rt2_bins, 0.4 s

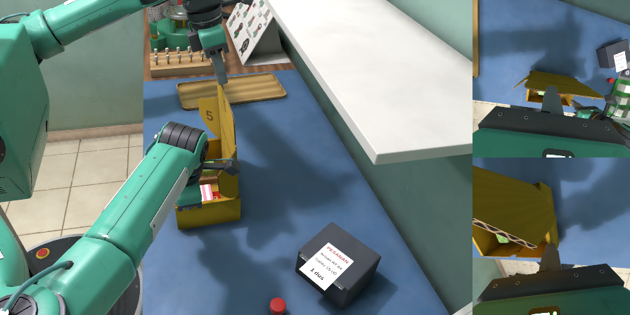R 463 -218 87, 0 26 -97, 2 -97 -26, 0. L 568 -61 293, 20 -7 -98, 1 -100 8, 0. Base. Camera 448 -800 706, 16 74 -65, 98 -20 1

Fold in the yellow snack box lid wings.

0 128 128 128 128 128 128 255 111 128 126 128 128 128 255 128 128 128
